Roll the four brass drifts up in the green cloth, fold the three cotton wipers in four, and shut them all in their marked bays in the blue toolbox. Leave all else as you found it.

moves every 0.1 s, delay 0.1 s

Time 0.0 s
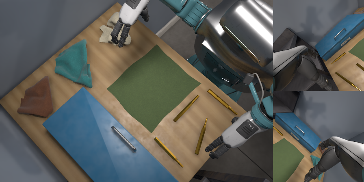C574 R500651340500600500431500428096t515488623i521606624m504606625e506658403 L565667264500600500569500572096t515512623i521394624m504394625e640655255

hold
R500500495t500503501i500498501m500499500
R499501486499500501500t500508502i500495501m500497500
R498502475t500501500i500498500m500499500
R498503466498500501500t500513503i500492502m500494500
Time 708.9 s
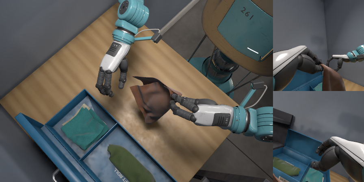C574 R487663298501580440435455439033t515523624i521570625m504571625e498650414 L529641284433557548574556536000t513460625i522450626m504450626e644657255

R497509505503502499500 L500489504491496496500
R497510505503502499500 L499488505490496496500
R497511506503502499500 L499488505489495496500
R497511506503501499500 L499488504490495496500
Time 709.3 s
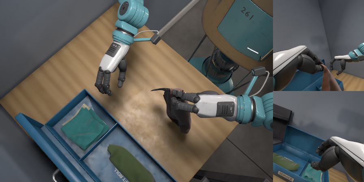C574 R486667301500583444433459439033t515523624i521570625m504571625e498650415 L528636286434567534575557533000t513460625i522450626m504450626e639653254

R497511506503501499500 L499488504491495496500
R497511506503502499500 L499489504491495496500
R497511505503502499500 L499491505491496497500
R497510505503502499500 L499492504493496497500
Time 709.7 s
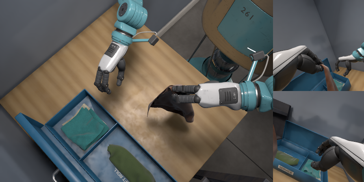C574 R484672303501585448431462438033t515523624i521570625m504571625e498651416 L528632287436574520576557531000t513460625i522450626m504450626e633648254

R498508505503501499500 L499493503494497498500
R498507504502501500500 L500495502496498498500
R498506503502501500500 L500497502497499499500
R499505502
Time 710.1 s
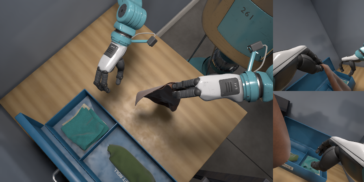C574 R483675305500587451429465438033t515523624i521570625m504571625e499651417 L528630288437577513576557530000t513460625i522450626m504450626e630645254

R499503501
hold
hold
hold
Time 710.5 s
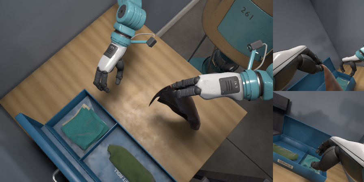C574 R483676305500587451429465438033t515523624i521570625m504571625e499651417 L528630288437577513576558529000t513460625i522450626m504450626e629645254

hold
hold
hold
hold
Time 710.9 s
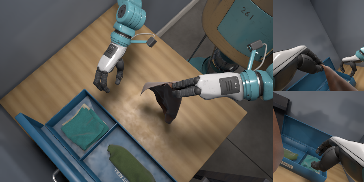C574 R483676305500587451429465438033t515523624i521570625m504571625e499651417 L528630288437577513576558529000t513460625i522450626m504450626e629645254

hold
hold
hold
hold
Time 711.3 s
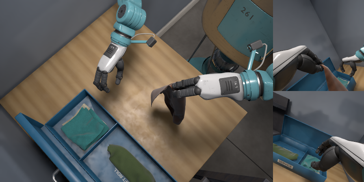C574 R483676305500587451429465438033t515523624i521570625m504571625e499651417 L528630288437577513576558529000t513460625i522450626m504450626e629645254

hold
hold
hold
hold
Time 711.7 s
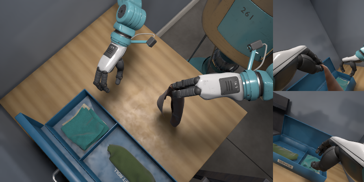C574 R483676305500587451429465438033t515523624i521570625m504571625e499651417 L528630288437577513576558529000t513460625i522450626m504450626e629645254

hold
hold
hold
hold
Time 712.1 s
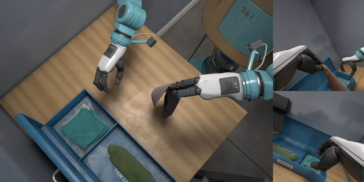C574 R483676305500587451429465438033t515523624i521570625m504571625e499651417 L528630288437577513576558529000t513460625i522450626m504450626e629645254

hold
hold
hold
hold
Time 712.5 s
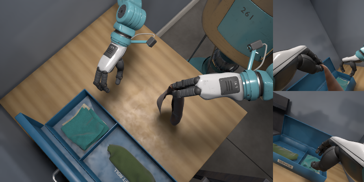C574 R483676305500587451429465438033t515523624i521570625m504571625e499651417 L528630288437577513576558529000t513460625i522450626m504450626e629645254

hold
hold
hold
hold
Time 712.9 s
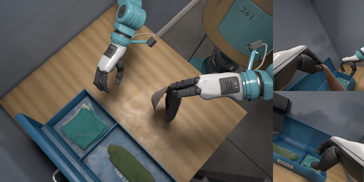C574 R483676305500587451429465438033t515523624i521570625m504571625e499651417 L528630288437577513576558529000t513460625i522450626m504450626e629645254

hold
hold
hold
hold
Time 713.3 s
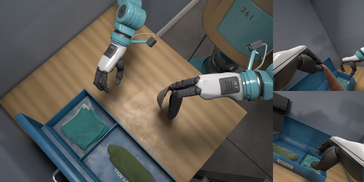C574 R483676305500587451429465438033t515523624i521570625m504571625e499651417 L528630288437577513576558529000t513460625i522450626m504450626e629645254

hold
hold
hold
hold
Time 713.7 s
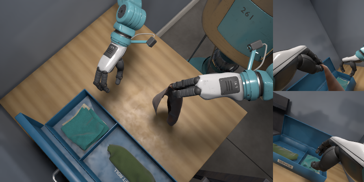C574 R483676305500587451429465438033t515523624i521570625m504571625e499651417 L528630288437577513576558529000t513460625i522450626m504450626e629645254

hold
hold
hold
hold
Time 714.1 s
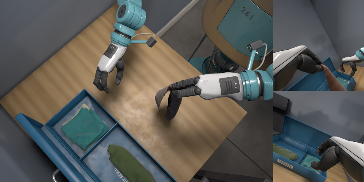C574 R483676305500587451429465438033t515523624i521570625m504571625e499651417 L528630288437577513576558529000t513460625i522450626m504450626e629645254

hold
hold
hold
hold
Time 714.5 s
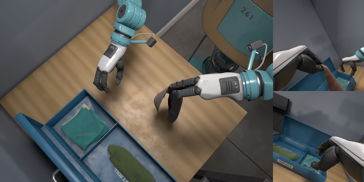C574 R483676305500587451429465438033t515523624i521570625m504571625e499651417 L528630288437577513576558529000t513460625i522450626m504450626e629645254

hold
hold
hold
hold
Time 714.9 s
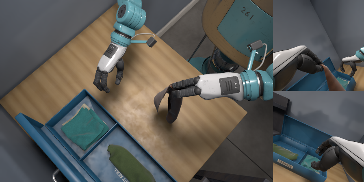C574 R483676305500587451429465438033t515523624i521570625m504571625e499651417 L528630288437577513576558529000t513460625i522450626m504450626e629645254

hold
hold
hold
hold
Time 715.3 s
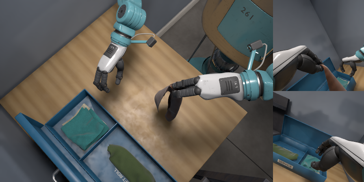C574 R483676305500587451429465438033t515523624i521570625m504571625e499651417 L528630288437577513576558529000t513460625i522450626m504450626e629645254

hold
hold
hold
hold
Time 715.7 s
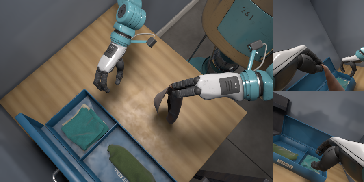C574 R483676305500587451429465438033t515523624i521570625m504571625e499651417 L528630288437577513576558529000t513460625i522450626m504450626e629645254

hold
hold
hold
hold
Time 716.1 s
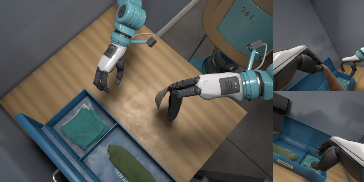C574 R483676305500587451429465438033t515523624i521570625m504571625e499651417 L528630288437577513576558529000t513460625i522450626m504450626e629645254

hold
hold
hold
hold
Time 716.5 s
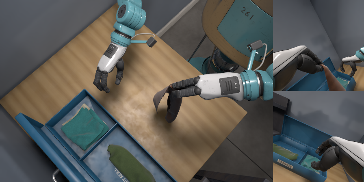C574 R483676305500587451429465438033t515523624i521570625m504571625e499651417 L528630288437577513576558529000t513460625i522450626m504450626e629645254

hold
hold
hold
hold
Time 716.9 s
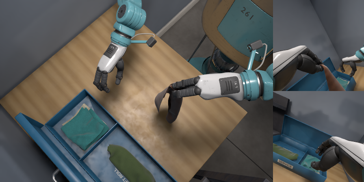C574 R483676305500587451429465438033t515523624i521570625m504571625e499651417 L528630288437577513576558529000t513460625i522450626m504450626e629645254

hold
hold
hold
hold
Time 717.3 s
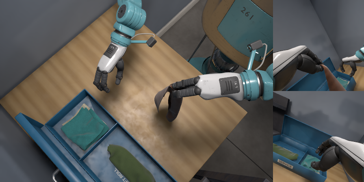C574 R483676305500587451429465438033t515523624i521570625m504571625e499651417 L528630288437577513576558529000t513460625i522450626m504450626e629645254

hold
hold
hold
hold
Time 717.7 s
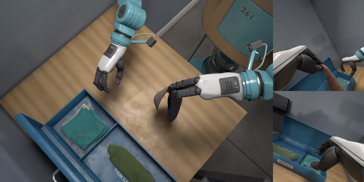C574 R483676305500587451429465438033t515523624i521570625m504571625e499651417 L528630288437577513576558529000t513460625i522450626m504450626e629645254

hold
hold
hold
hold
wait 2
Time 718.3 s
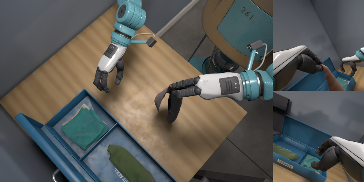C574 R483676305500587451429465438033t515523624i521570625m504571625e499651417 L528630288437577513576558529000t513460625i522450626m504450626e629645254

hold
hold
hold
hold
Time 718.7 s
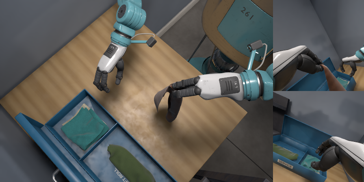C574 R483676305500587451429465438033t515523624i521570625m504571625e499651417 L528630288437577513576558529000t513460625i522450626m504450626e629645254

hold
hold
hold
hold
hold
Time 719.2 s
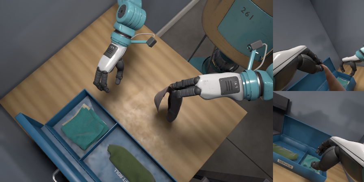C574 R483676305500587451429465438033t515523624i521570625m504571625e499651417 L528630288437577513576558529000t513460625i522450626m504450626e629645254

hold
hold
hold
hold
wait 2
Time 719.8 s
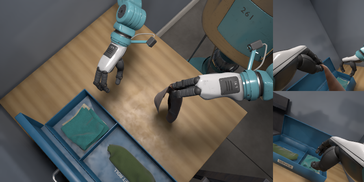C574 R483676305500587451429465438033t515523624i521570625m504571625e499651417 L528630288437577513576558529000t513460625i522450626m504450626e629645254

hold
hold
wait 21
R503502499502500497500
R505505497504499494500i500501500
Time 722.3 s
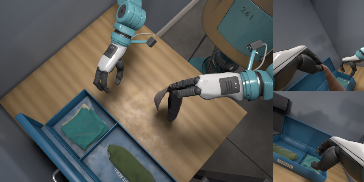C574 R483676305501587451429466438033t515523624i521570625m504571625e499651417 L528630288437577513576558529000t513460625i522450626m504450626e629645254

R508508495506498490500i500500501m500499500
R510509494507497487500i500501500m500501500
R511510494507497486500t500505500i500498500m500499500
R511510494507497485500t500501500i500499500
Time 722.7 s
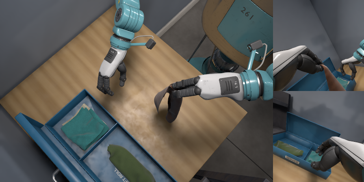C574 R488680304516590459427483434033t515523624i521571625m504571625e498650412 L528630288437577513576558529000t513460625i522450626m504450626e629645254

R512511495505496485500e498496489
R512511496503495485500t500498500
R513510497499495485500
R513511499495495486500
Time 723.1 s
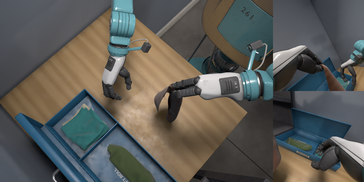C574 R494684302538586467430503429031t515524624i521570626m504570625e497650409 L528630288437577513576558529000t513460625i522450626m504450626e629645254

R512509501492495487500
R510508502491496487500 L500500500
R508507501490496487500
R507507501490496487500
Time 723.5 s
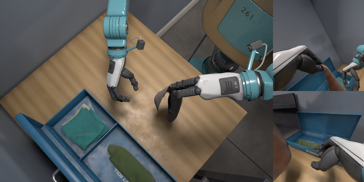C574 R499688302556573461436508423032t515524624i521570626m504570625e499654412 L528630288437577513576558529000t513460625i522450626m504450626e630645254

R506506501491496487500
R506505502491496487500
R505505502491497486500
R505505502491497486500
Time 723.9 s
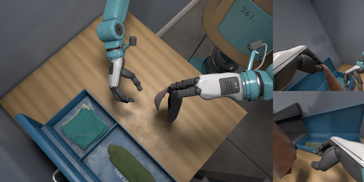C574 R502689302571555456443509419032t515524624i521570626m504570625e503660413 L528630288437577513576558529000t513460625i522450626m504450626e630645254

R505504502491496486500
R504503502491496487500
R503503503492497488500
R503503503494498489500
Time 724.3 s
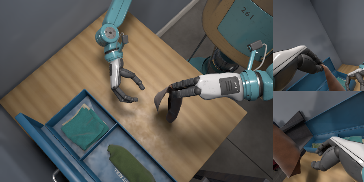C574 R504690303582533454449509415032t515524624i521570626m504570625e508668411 L528630288437577513576557529000t513460625i522450626m504450626e630645254

R502502502496498491500
R501501501497499494500
hold
hold
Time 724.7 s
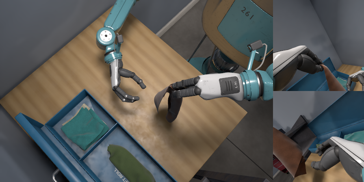C574 R505690304586521454451509413032t515524624i521570626m504570625e511671409 L528630288437577513576558529000t513460625i522450626m504450626e630645254

hold
R500500500500499500500
hold
R501499500500499500500 L501500501500502500500
